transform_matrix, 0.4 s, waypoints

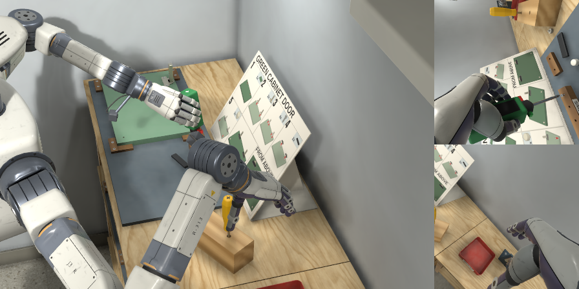R 435 -448 345, 0 0 -100, 100 0 0, 96, tips 15 -12 123, 21 106 124, 4 106 125, -13 107 122, -28 104 102. L 586 106 185, 78 -3 -63, -6 99 -12, 36, tips 18 -20 124, 20 -71 125, 4 -69 125, -12 -68 122, -28 -66 109. Base. Camera -156 -1297 1328, 40 68 -61, 86 -51 0
right matrix: 0.000 1.000 0.000 0.435 1.000 0.000 0.000 -0.448 0.000 0.000 -1.000 0.345; gripper: 0.096; thumb: 0.015 -0.012 0.123; index: 0.021 0.106 0.124; middle: 0.004 0.106 0.125; ring: -0.013 0.107 0.122; little: -0.028 0.104 0.102
left matrix: -0.627 -0.057 0.777 0.586 -0.128 0.991 -0.031 0.106 -0.768 -0.119 -0.629 0.185; gripper: 0.036; thumb: 0.018 -0.020 0.124; index: 0.020 -0.071 0.125; middle: 0.004 -0.069 0.125; ring: -0.012 -0.068 0.122; little: -0.028 -0.066 0.109
base: 0.000 0.000 0.000

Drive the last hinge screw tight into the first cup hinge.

right matrix: 0.000 1.000 0.000 0.435 1.000 0.000 0.000 -0.448 0.000 0.000 -1.000 0.346
left matrix: -0.602 -0.050 0.797 0.582 -0.173 0.983 -0.068 0.115 -0.780 -0.179 -0.600 0.180; gripper: 0.021; thumb: 0.017 -0.053 0.113; index: 0.020 -0.052 0.120; middle: 0.005 -0.060 0.122; ring: -0.012 -0.065 0.121; little: -0.027 -0.065 0.109
